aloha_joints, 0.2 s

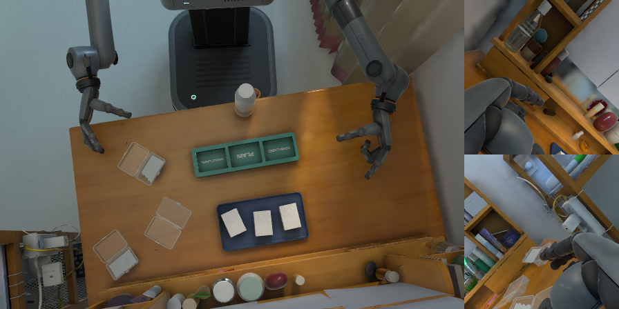R joints -47 26 -3 118 -13 20 119, 391 -303 82, 65 76 -11, 76 -65 1, 96, tips 17 -13 122, 29 106 123, 6 106 125, -18 106 121. L joints -20 13 21 125 73 -46 39, 501 329 134, 53 -83 -18, -83 -55 8, 71, tips 17 13 122, 29 -105 124, 6 -44 75, -13 -41 67. Torso joints 596. Base. Camera 688 4 1449, -16 1 -99, 5 100 0
[-0.357, 0.231, 0.368, 2.178, 1.268, -0.805, 0.676, 0.74, 0.017, 0.013, 0.122, 0.029, -0.105, 0.124, 0.006, -0.044, 0.075, -0.013, -0.041, 0.067, -0.828, 0.458, -0.055, 2.058, -0.227, 0.350, 2.069, 1.00, 0.017, -0.013, 0.122, 0.029, 0.106, 0.123, 0.006, 0.106, 0.125, -0.018, 0.106, 0.121, 0.596, 0.000, 0.000, 0.000]

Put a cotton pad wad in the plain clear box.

[-0.357, 0.231, 0.368, 2.177, 1.268, -0.805, 0.676, 0.74, 0.017, 0.013, 0.122, 0.029, -0.105, 0.123, 0.006, -0.044, 0.075, -0.013, -0.041, 0.067, -0.828, 0.458, -0.055, 2.058, -0.227, 0.350, 2.069, 0.81, 0.017, -0.013, 0.122, 0.029, 0.106, 0.124, 0.006, 0.054, 0.101, -0.014, 0.056, 0.106, 0.596, 0.000, 0.000, 0.000]
